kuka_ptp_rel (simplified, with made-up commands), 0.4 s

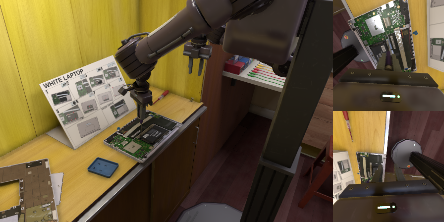R joints -21 5 -12 132 -1 -110 94, 322 -172 1047, 0 -1 -100, -99 -16 0, 32. L joints 50 13 -80 62 -69 -33 14, 457 45 879, 0 0 -100, 91 -42 0, 15. Torso joints 937. Base. Camera -99 800 1501, 42 -73 -54, -85 -52 5

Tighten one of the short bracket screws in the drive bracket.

L: PTP_REL {A1 -6.17, A2 -0.95, A3 11.57, A4 -1.12, A5 -1.75, A6 -8.79, A7 37.06}
L: GRIP(0.0)
